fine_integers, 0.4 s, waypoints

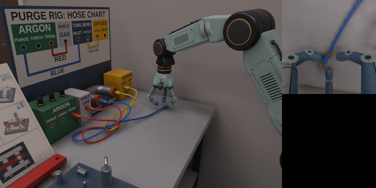R 482 -212 21, -1 -1 -100, 96 -28 -1, 37, tips 0 -26 133, 23 13 133, -23 14 132. Base. Camera 142 628 419, 44 -82 -36, -88 -48 2
48214,-21192,2095,25131,18827,-200,3738,0,-2645,13267,2327,1325,13286,-2318,1352,13240,0,0,0

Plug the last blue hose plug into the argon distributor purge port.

48145,-21309,-483,25139,18814,-11,3735,0,-2640,13267,2390,1378,13265,-2259,1374,13259,12,4,1
